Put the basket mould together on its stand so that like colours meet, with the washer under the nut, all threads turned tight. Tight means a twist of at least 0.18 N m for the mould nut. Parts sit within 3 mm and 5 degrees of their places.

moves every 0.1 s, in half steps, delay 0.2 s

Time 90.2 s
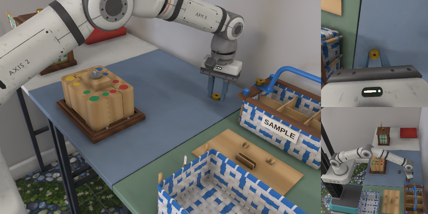C534 R542619443500600500409500543031e470531392

R399450484500432500500
R399452484499426502500
R399454484499424502500
R397456484499424502500
R396456485500424500500
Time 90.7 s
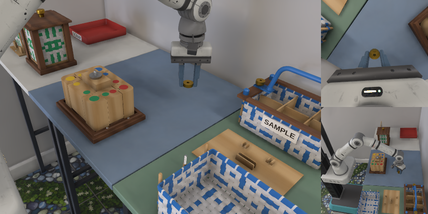C534 R517607439500600500401500485031e452508386

R398456486500424500500
R398456486500424500500
R397460484499426502500
R397460484497426501500
R396462485499424502500
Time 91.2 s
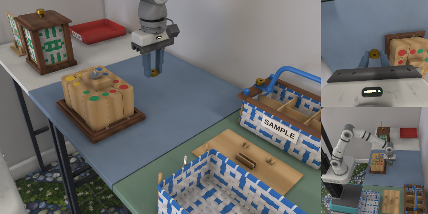C534 R490596435500600500432501427031e432493377

R396462485499426502500
R397466484500438500500
R400470485500450500500
R416484487499468502500
R436498492499484502500
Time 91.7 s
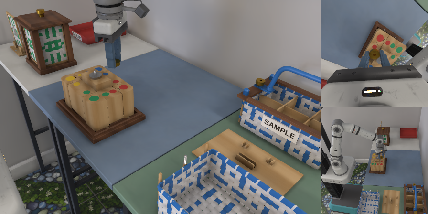C534 R464587430501600500484500401031e415484365

R466506495
R487502499
R500500500
hold
hold
